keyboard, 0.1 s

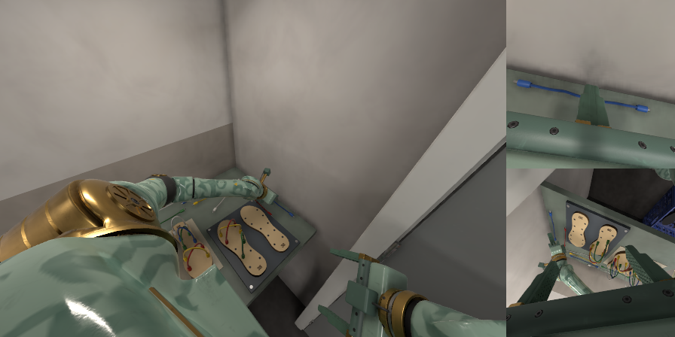R 163 401 125, -31 76 57, -37 45 -81, 100. L 96 591 533, 53 70 48, 66 0 -75, 0. Base. Head 46 39. Camera 641, 0 63 78, 100 0 0

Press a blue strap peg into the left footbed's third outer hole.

L> d4 f9 w3
